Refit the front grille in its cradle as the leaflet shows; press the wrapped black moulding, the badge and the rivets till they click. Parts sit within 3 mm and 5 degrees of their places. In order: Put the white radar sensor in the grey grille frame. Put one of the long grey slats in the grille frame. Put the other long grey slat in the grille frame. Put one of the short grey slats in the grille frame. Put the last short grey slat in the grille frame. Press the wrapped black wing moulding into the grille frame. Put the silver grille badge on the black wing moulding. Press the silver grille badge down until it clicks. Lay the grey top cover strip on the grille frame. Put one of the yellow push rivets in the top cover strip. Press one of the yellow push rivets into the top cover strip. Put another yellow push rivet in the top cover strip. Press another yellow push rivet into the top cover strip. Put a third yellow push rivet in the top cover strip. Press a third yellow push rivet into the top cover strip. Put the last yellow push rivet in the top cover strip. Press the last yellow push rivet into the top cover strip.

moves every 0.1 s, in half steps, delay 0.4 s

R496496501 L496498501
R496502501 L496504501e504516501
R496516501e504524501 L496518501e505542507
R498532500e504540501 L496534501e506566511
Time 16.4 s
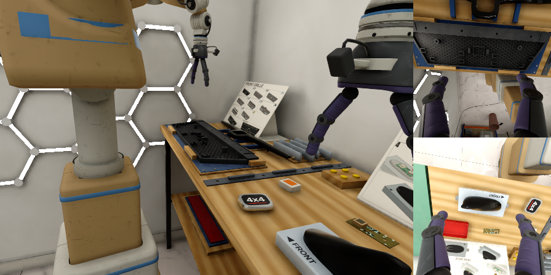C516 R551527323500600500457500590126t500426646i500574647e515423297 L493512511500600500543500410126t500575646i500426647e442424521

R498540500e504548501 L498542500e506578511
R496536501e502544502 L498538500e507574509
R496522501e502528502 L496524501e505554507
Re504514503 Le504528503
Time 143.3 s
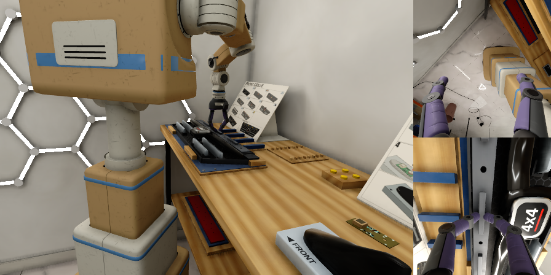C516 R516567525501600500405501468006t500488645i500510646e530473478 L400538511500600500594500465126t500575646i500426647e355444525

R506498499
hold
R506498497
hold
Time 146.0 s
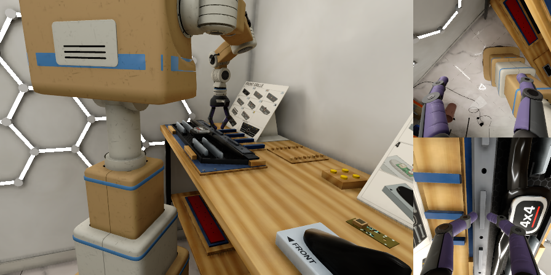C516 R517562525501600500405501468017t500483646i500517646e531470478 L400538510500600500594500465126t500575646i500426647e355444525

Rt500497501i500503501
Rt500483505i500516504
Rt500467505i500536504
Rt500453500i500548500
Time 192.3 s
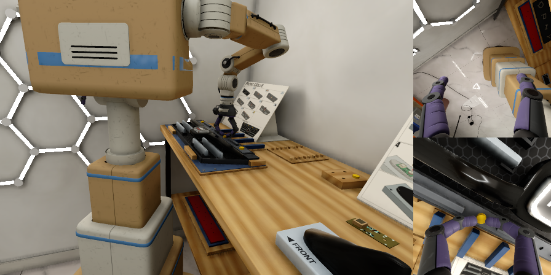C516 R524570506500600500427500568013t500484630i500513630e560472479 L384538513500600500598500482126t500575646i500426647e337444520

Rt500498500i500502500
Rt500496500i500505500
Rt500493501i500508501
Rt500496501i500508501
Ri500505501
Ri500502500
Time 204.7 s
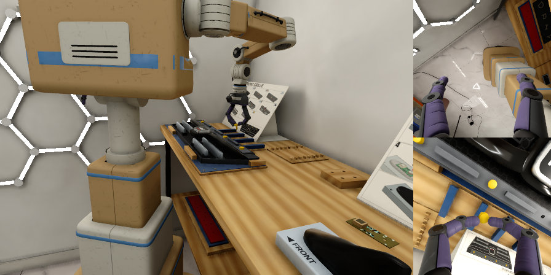C516 R535558515500600499427501568013t500488629i500518630e565467474 L384538513500600500598500482126t500575646i500426647e337444520

R431502574
R456516548
R481530521
R495524507
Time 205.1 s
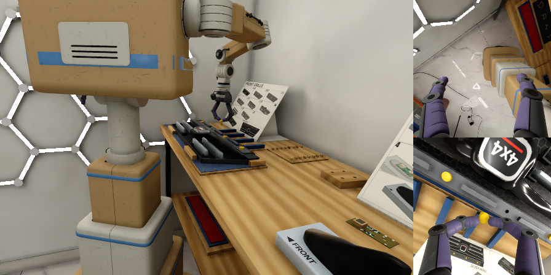C516 R519559534500600499427501568013t500488629i500518630e547466491 L384538513500600500598500482126t500575646i500426647e337444520

R500512500
R501502496
R501500496
hold
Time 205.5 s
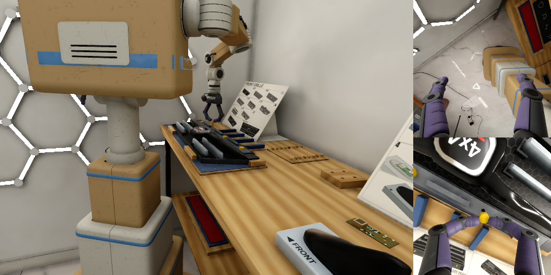C516 R511563543500600499427501568013t500488629i500518630e531470500 L383538513500600500598500482126t500575646i500426647e337444520

hold
hold
hold
R501496496
hold
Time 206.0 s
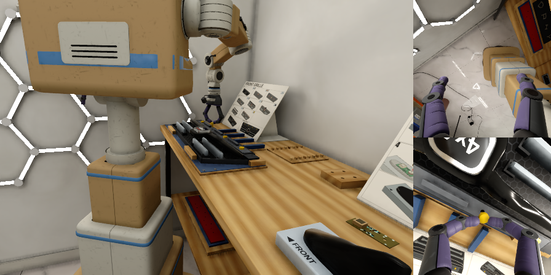C516 R511564543500600500427500568013t500488629i500518630e531470499 L384538513500600500598500482126t500575646i500426647e337444520

R501498496
R501498496
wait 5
R501492496
R503490496
R502498498
R502508498
R499512496
R499512496
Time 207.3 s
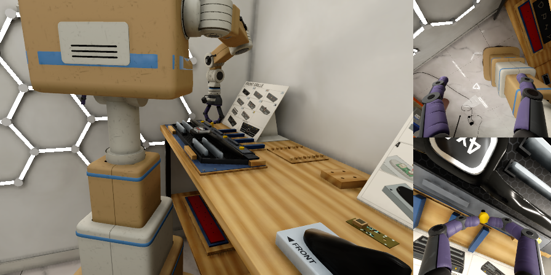C516 R511564543500600500427500568013t500488629i500518630e532470499 L384538513500600500598500482126t500575646i500426647e337444520

R501512496
R502512498
R501512496
R501516494t500503500
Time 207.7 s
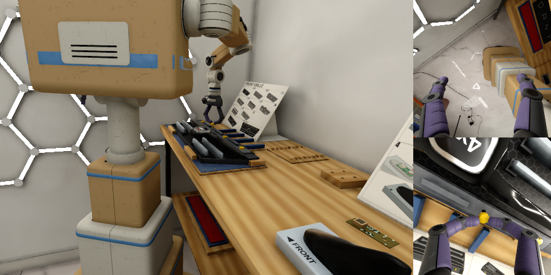C516 R512566543500600500427500568013t500488629i500518630e531471499 L384538513500600500598500482126t500575646i500426647e337444520

R503518494
R503512494
R505510491i500493497
Rt500500501
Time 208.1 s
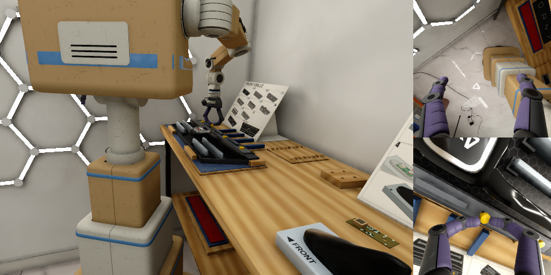C516 R511568544500600500427500568013t500489627i500519631e530473499 L383538513500600500598500482126t500575646i500426647e337444520

hold
Ri500492498
R505500489t500501500
R507488489
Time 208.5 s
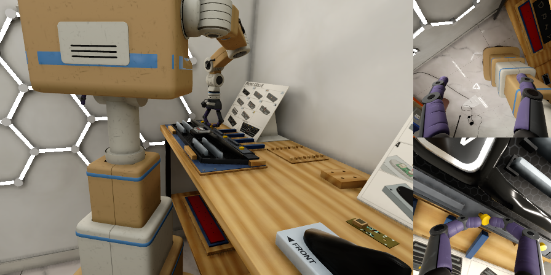C516 R511570544500600500427500568013t500490627i500520630e530474500 L383538513500600500598500482126t500575646i500426647e337444520

R507474491
R505466493t500502499i500492498
R501464496t500503498
R500476498t500504498i500493497
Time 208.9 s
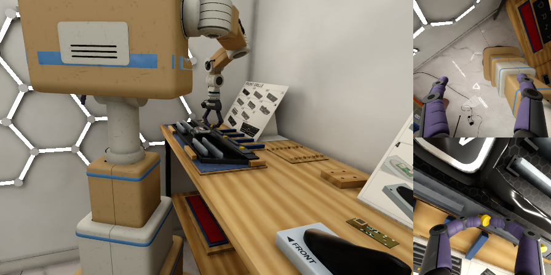C516 R511570544500600500427500568013t500490628i500520629e530474500 L383538513500600500598500482126t500575646i500426647e337444520

hold
Ri500492496
hold
hold
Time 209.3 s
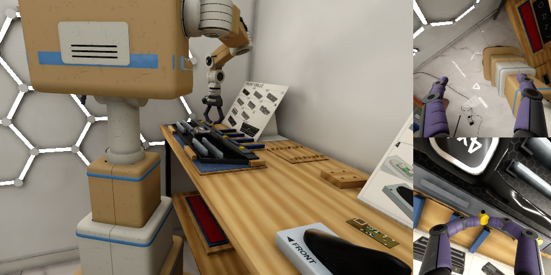C516 R512564543500600500427500568012t500489629i500518630e532470499 L384538513500600500598500482126t500575646i500426647e337444520

R501506496
R502514498
R502518498
R500514498
R499510496
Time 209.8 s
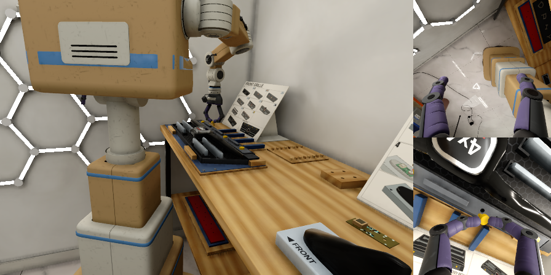C516 R512563543500600500427500568011t500490628i500518631e532470499 L384538513500600500598500482126t500575646i500426647e337444520

R499510496
R501512496
R501514496
R503516496t500501501
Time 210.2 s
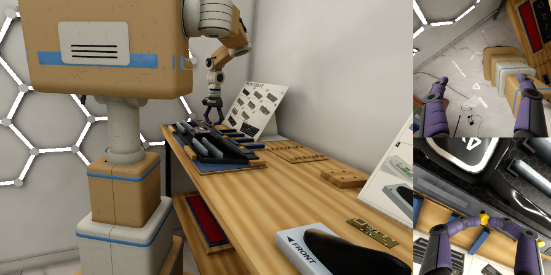C516 R512567544500600500427500568011t500490628i500518631e531472499 L384538513500600500598500482126t500575646i500426647e337444520

R503514494t500499503
R501506496
Rt500498504i500493496
hold
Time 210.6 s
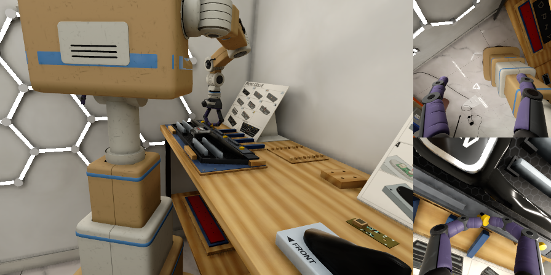C516 R511569544500600500427500568010t500492626i500519631e530474499 L383538513500600500598500482126t500575646i500426647e337444520

hold
R501488494
R503474494t500499503i500493497
R502466498t500502500
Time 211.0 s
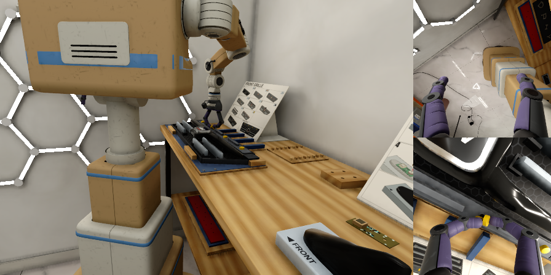C516 R512570544500600500427500568010t500492625i500519632e529474499 L383538513500600500598500482126t500575646i500426647e337444520

R502464498t500504498i500495498
R499476496i500496499
R499488496t500501503i500498503
Rt500501503
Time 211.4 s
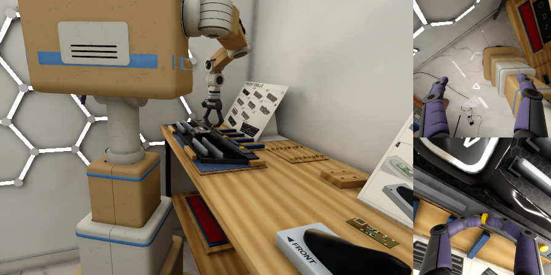C516 R512568543500600500427500568007t500490629i500514628e531473499 L384538513500600500598500482126t500575646i500426647e337444520

Rt500502502i500498502
Ri500496500
R499496496500498500500t500491500i500505500
R501496496500486500500t500485501i500510500
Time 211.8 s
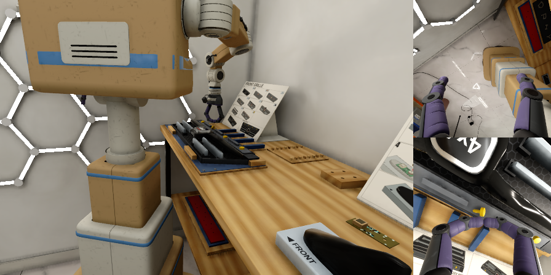C516 R512564543500600500427500568000t500494629i500510629e532470499 L384538513500600500598500482126t500575646i500426647e337444520

R501496494500470500500t500487500
R503496494500456500500
R501496494500446500500
R501496494500440500500
R503496494500438500500
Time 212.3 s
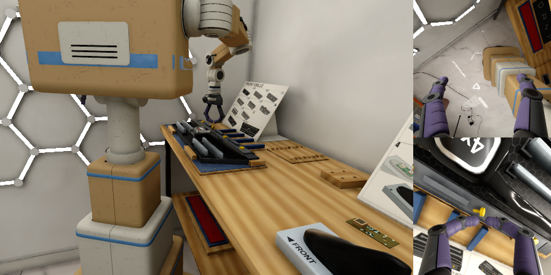C516 R512563543500600500420500560018t500482631i500516631e532470499 L384538513500600500598500482126t500575646i500426647e337444520

R503496492500438500500
R503496492500440502500
R503496494500438500500
R503496494500438500500
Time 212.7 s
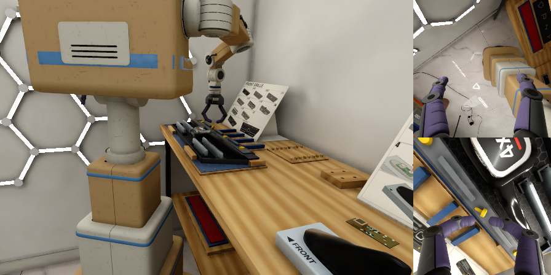C516 R512563543500600500402500522022t500480630i500519631e532468499 L384538513500600500598500482126t500575646i500426647e337444520

R501494494500438500500e492484503
R501494494502440500500
R501496492500440500500
R503496492500444500500
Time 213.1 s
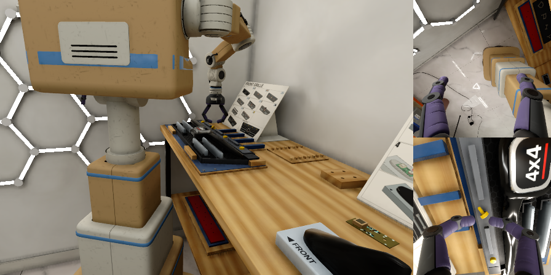C516 R513563542500600500402500482022t500480630i500519631e533466499 L384538513500600500598500482126t500575646i500426647e337444520

R503496494500454500500e500502502
R501496496500466500500
R501498496500482500500
hold
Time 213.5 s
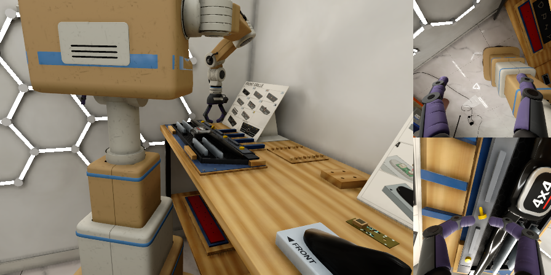C516 R513563541500600500418500442022t500480630i500519631e533462499 L384538513500600500598500482126t500575646i500426647e337444520

hold
R500496498
hold
hold
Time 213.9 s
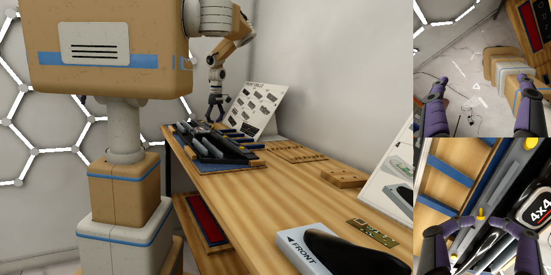C516 R513563540500600500433500426022t500480630i500519631e533462499 L384538513500600500598500482126t500575646i500426647e337444520

hold
R500498498
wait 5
R500496498
hold
hold
hold
R501518496
R503540496
R501544496
R502532498
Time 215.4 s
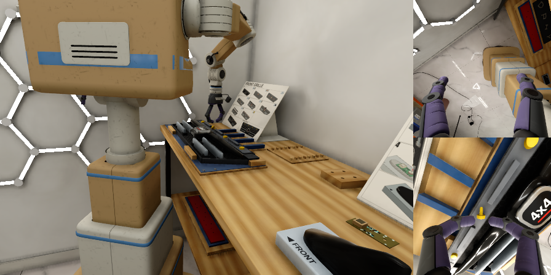C516 R513562541500600500432500426022t500480630i500519631e533462499 L384538513500600500598500482126t500575646i500426647e337444520

R502518498
hold
hold
Rt500506500i500495500
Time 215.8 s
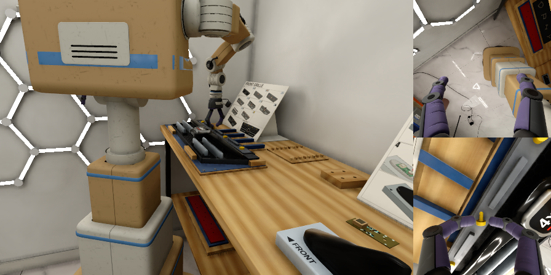C516 R513569541500600499432500426022t500480630i500519631e531467500 L384538513500600500598500482126t500575646i500426647e337444520

hold
Rt500506500i500495500
Ri500495500
Rt500502500i500495500
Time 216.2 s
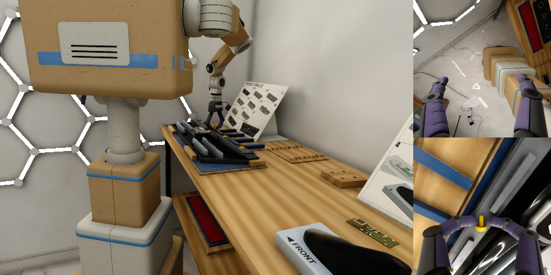C516 R513571541500600500432500426022t500480630i500519631e531469500 L384538513500600500598500482126t500575646i500426647e337444520

Rt500503500i500495500
Rt500504500i500495500
Rt500504500i500495500
Rt500500499i500498499
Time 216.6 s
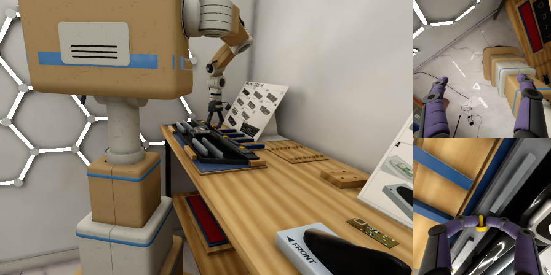C516 R513571541500600500432500426010t500487630i500513631e531469500 L384538513500600500598500482126t500575646i500426647e337444520

R499498496t500501498i500496497
Rt500503497i500493495
Rt500505497
Rt500505497i500493496
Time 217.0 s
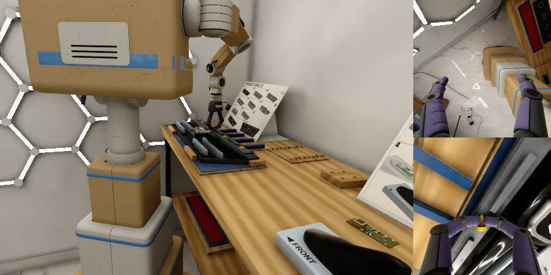C516 R514571541500600500432500426003t500489631i500509631e531468500 L384538513500600500598500482126t500575646i500426647e337444520

hold
hold
R500490498
R500482498
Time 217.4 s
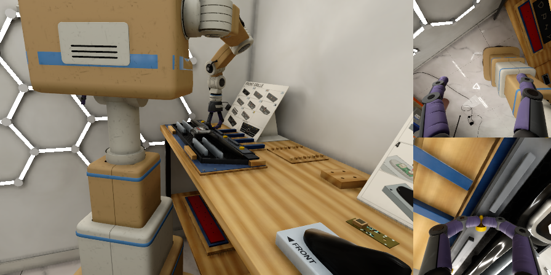C516 R513571541500600500432500426002t500489630i500507630e531469500 L384538513500600500598500482126t500575646i500426647e337444520

R501478496
R501478496
R502478498
R500478498
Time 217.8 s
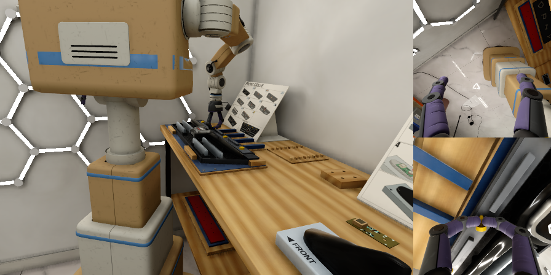C516 R513571541500600500432500426001t500489629i500507630e531468500 L384538513500600500598500482126t500575646i500426647e337444520

hold
R499494496
hold
hold
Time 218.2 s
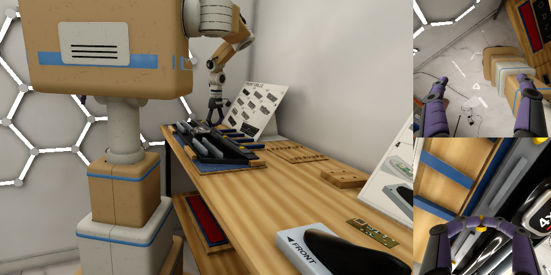C516 R514567541500600500432500426001t500489629i500507630e532465499 L384538513500600500598500482126t500575646i500426647e337444520

R500480498
R500464498
R501460496
R501466496
R502478498
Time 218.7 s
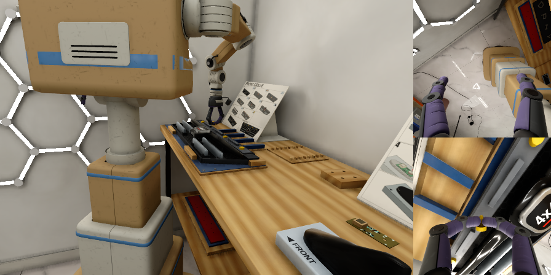C516 R513565541500600500432500426001t500489629i500507630e533464499 L384538513500600500598500482126t500575646i500426647e337444520

hold
hold
R499498496
hold
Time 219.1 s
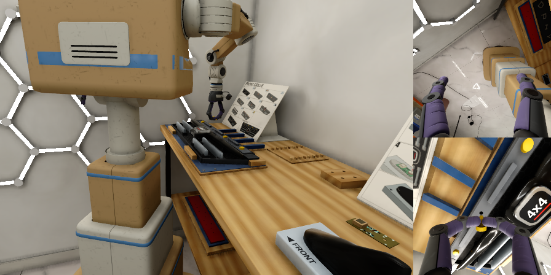C516 R513559541500600500432500426001t500489629i500507630e534460498 L384538513500600500598500482126t500575646i500426647e337444520

B499499495
B498497487
B498494478
B497492469
B495490459
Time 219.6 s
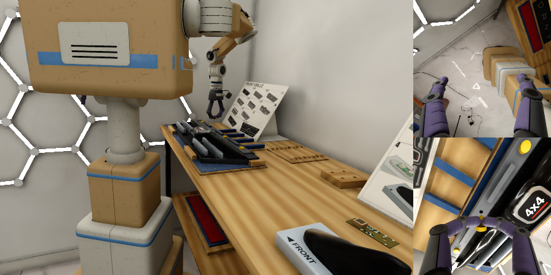C516 R513558541500600500432500426001t500489629i500507630e534459498 L384538513500600500598500482126t500575646i500426647e337444520

B494488451
B493486444
B492484436
B491483431
